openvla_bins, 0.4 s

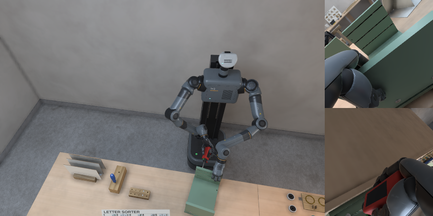R 351 384 1930, -33 76 -56, 84 50 18, 35, tips 8 21 122, 26 69 125, 6 75 125, -14 67 122. L 380 495 1736, 3 66 75, 34 -71 62, 9, tips 16 -38 122, 25 -63 124, 6 -64 124, -14 -64 122. Base. Camera 1778, -4 -64 -77

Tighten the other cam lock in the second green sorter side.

128 128 128 128 128 128 53 127 128 128 128 128 128 128 128 128 128 128 128 126 124 118 125 128 130 0 123 152 146 129 112 137 128 119 132 127 122 129 128 128 128
